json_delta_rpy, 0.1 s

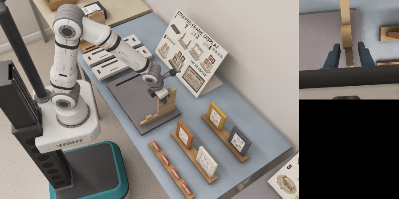R 482 -90 165, 25 8 -97, 28 -96 0, 36. Base. Camera 205 -872 1252, 16 58 -80, 96 -27 0

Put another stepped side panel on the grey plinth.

{"arm": {"position": {"x": -0.8, "y": 0.8, "z": 11.9}}}
